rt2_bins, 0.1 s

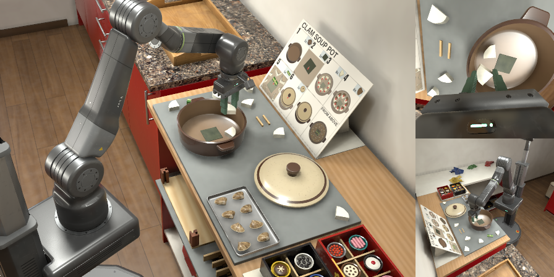R 617 -39 109, 0 0 -100, -100 1 0, 35. Base. Camera -377 -945 1179, 52 53 -67, 72 -69 2

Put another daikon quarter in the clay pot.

0 127 130 115 128 128 129 178 128 128 128
